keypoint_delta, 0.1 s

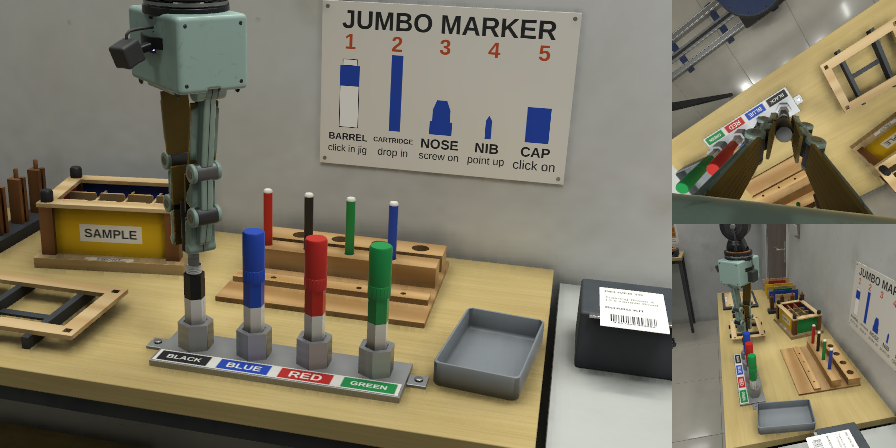R -153 352 984, 0 100 0, -58 0 82, 23. Camera 508, 1 33 94, 100 -2 0

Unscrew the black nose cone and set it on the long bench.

R504483514480501514518501482
